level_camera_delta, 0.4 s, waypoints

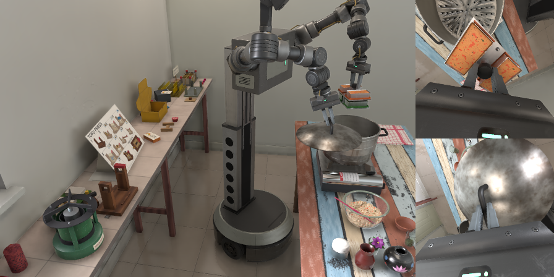R 493 623 1293, 31 94 -14, -94 33 12, 11. L 747 605 1684, 0 100 0, -50 0 87, 29. Base. Camera 1794, -2 46 89, 100 4 0

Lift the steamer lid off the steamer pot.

R499499501500500500489 L496496492500500500471 B500500500
